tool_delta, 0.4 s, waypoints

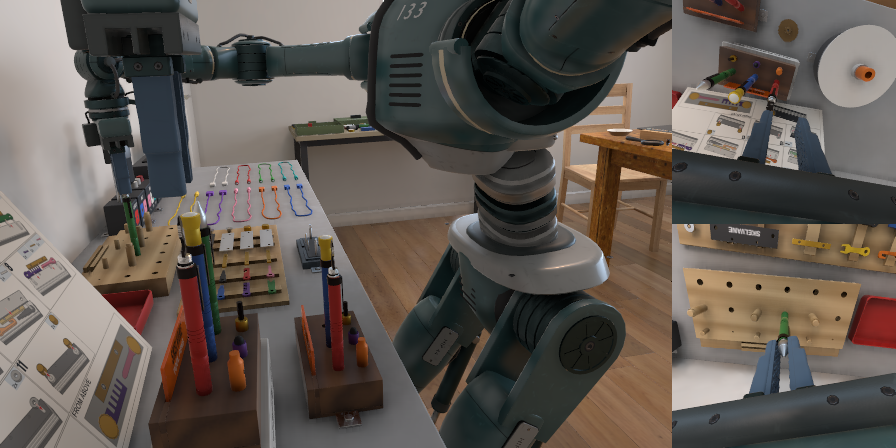R -385 189 867, 1 100 1, 49 0 -87, 11. L -112 63 328, -2 100 1, 16 2 -99, 27. Base. Camera 354, -1 30 95, 100 5 0

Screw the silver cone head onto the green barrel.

R500500502500500500489 L500500500 B500500500
